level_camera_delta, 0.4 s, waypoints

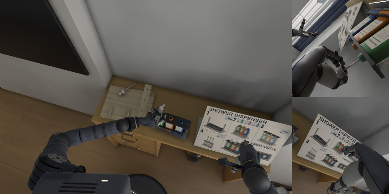R 335 852 144, 0 100 0, 42 0 91, 96, tips 15 -12 123, 21 106 124, 4 106 125, -13 107 122, -28 104 102. L 27 960 410, 64 0 77, -77 -2 64, 25, tips 15 -25 124, 24 -65 125, 6 -65 125, -10 -42 56, -22 -42 51. Base. Camera 1995, -5 89 46, 100 6 0

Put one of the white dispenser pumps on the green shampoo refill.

R500500499 L500550500499500500485t501485496i499507498m499507497r500500500l500500500 B501500500
